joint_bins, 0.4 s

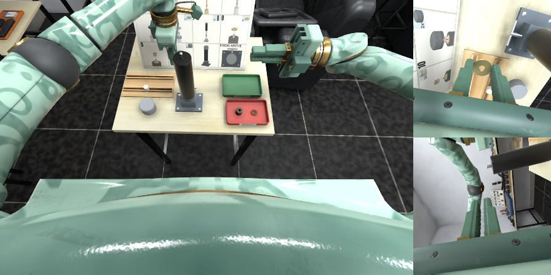R joints 64 58 -75 100 -26 57 -29, 461 -118 1027, 1 100 -1, -1 -1 -100, 7. L joints 76 14 -65 65 103 -121 -6, 586 110 901, 0 0 -100, -100 2 0, 28. Torso joints 312. Base. Head 0 69. Camera 132 0 1322, 36 0 -93, 0 -100 0

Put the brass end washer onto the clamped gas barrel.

128 128 128 128 128 128 128 20 164 136 118 152 188 91 175 54 128 128 128 128 128 128
